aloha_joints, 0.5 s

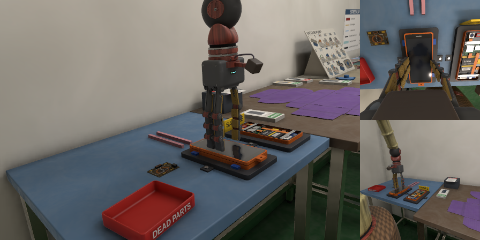R joints -45 10 27 106 0 36 22, 378 346 857, 0 0 -100, 38 -93 0, 63. Torso joints 145. Base. Camera -174 650 1088, 91 -32 -28, -35 -93 -8
[-0.780, 0.182, 0.478, 1.856, 0.004, 0.624, 0.388, 0.48, 0.145, 0.000, 0.000, 0.000]

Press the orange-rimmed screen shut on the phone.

[-0.779, 0.194, 0.486, 1.852, 0.004, 0.608, 0.388, 0.33, 0.145, 0.000, 0.000, 0.000]
